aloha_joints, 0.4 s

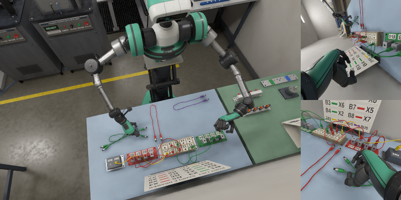R joints 24 73 -53 92 111 -24 -9, 453 -309 899, -4 50 -87, 99 10 1, 19, tips 16 22 106, 17 69 107, 6 43 75, -10 41 66, -21 39 59. L joints 57 38 -45 63 113 -59 -137, 659 176 1090, 79 -34 -51, 40 92 1, 15, tips 17 -26 106, 17 -68 108, 6 -43 74, -10 -40 66, -21 -39 59. Torso joints 384. Base. Camera 828 -275 2021, -46 9 -88, 23 97 -3
[0.987, 0.656, -0.782, 1.097, 1.972, -1.028, -2.399, 0.15, 0.017, -0.026, 0.106, 0.017, -0.068, 0.108, 0.006, -0.043, 0.074, -0.010, -0.040, 0.066, -0.021, -0.039, 0.059, 0.423, 1.268, -0.917, 1.614, 1.930, -0.422, -0.150, 0.20, 0.016, 0.022, 0.106, 0.017, 0.069, 0.107, 0.006, 0.043, 0.075, -0.010, 0.041, 0.066, -0.021, 0.039, 0.059, 0.384, 0.000, 0.000, 0.000]

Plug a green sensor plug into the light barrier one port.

[0.987, 0.656, -0.782, 1.097, 1.972, -1.028, -2.399, 0.15, 0.017, -0.025, 0.106, 0.017, -0.068, 0.108, 0.006, -0.043, 0.074, -0.010, -0.041, 0.065, -0.021, -0.039, 0.059, 0.421, 1.271, -0.915, 1.616, 1.934, -0.423, -0.152, 0.14, 0.016, 0.024, 0.107, 0.017, 0.069, 0.108, 0.006, 0.043, 0.074, -0.010, 0.040, 0.066, -0.021, 0.039, 0.058, 0.384, 0.000, 0.000, 0.000]
